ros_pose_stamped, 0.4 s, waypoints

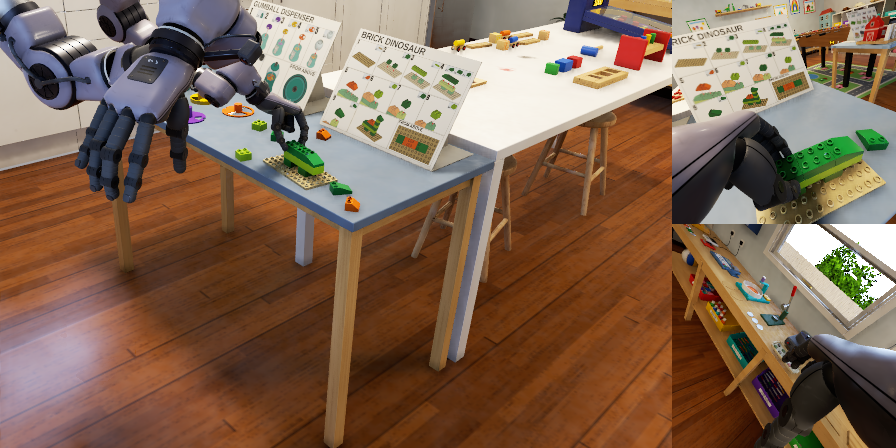R 574 -363 346, -3 -14 -99, 9 -99 13, 96, tips 15 -12 123, 26 105 124, 5 106 125, -16 106 122, -40 102 103. L 343 427 63, 35 -17 -92, -47 -88 -2, 30, tips 15 -22 124, 22 -67 125, 5 -66 125, -12 -43 56, -28 -40 51. Base. Camera 1041 -899 677, -34 80 -49, 90 42 6
right_pose: {position: {x: 0.5742, y: -0.3632, z: 0.3459}, orientation: {x: 0.997, y: 0.042, z: -0.020, w: 0.068}}
right_gripper: {position: 0.0960}
right_thumb: {thumb_x: 0.0150, thumb_y: -0.0121, thumb_z: 0.1231}
right_index: {index_x: 0.0259, index_y: 0.1054, index_z: 0.1244}
right_middle: {middle_x: 0.0050, middle_y: 0.1063, middle_z: 0.1253}
right_ring: {ring_x: -0.0161, ring_y: 0.1062, ring_z: 0.1217}
right_little: {little_x: -0.0397, little_y: 0.1020, little_z: 0.1032}
left_pose: {position: {x: 0.3428, y: 0.4269, z: 0.0628}, orientation: {x: 0.950, y: -0.241, z: 0.195, w: 0.040}}
left_gripper: {position: 0.0296}
left_thumb: {thumb_x: 0.0150, thumb_y: -0.0220, thumb_z: 0.1240}
left_index: {index_x: 0.0223, index_y: -0.0669, index_z: 0.1249}
left_middle: {middle_x: 0.0050, middle_y: -0.0664, middle_z: 0.1253}
left_ring: {ring_x: -0.0118, ring_y: -0.0434, ring_z: 0.0560}
left_little: {little_x: -0.0277, little_y: -0.0400, little_z: 0.0510}
base: {forward: 0.0000, left: 0.0000, turn_left: 0.000}

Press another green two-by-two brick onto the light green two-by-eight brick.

right_pose: {position: {x: 0.5742, y: -0.3634, z: 0.3459}, orientation: {x: 0.997, y: 0.042, z: -0.020, w: 0.069}}
right_thumb: {thumb_x: 0.0150, thumb_y: -0.0120, thumb_z: 0.1231}
left_pose: {position: {x: 0.3414, y: 0.4366, z: 0.0852}, orientation: {x: 0.953, y: -0.232, z: 0.193, w: 0.039}}
left_gripper: {position: 0.0421}
left_thumb: {thumb_x: 0.0149, thumb_y: -0.0150, thumb_z: 0.1240}
left_index: {index_x: 0.0233, index_y: -0.0754, index_z: 0.1250}
left_middle: {middle_x: 0.0050, middle_y: -0.0761, middle_z: 0.1249}
left_ring: {ring_x: -0.0118, ring_y: -0.0424, ring_z: 0.0590}
left_little: {little_x: -0.0277, little_y: -0.0390, little_z: 0.0535}
base: {forward: -0.0001, left: 0.0001, turn_left: 0.000}
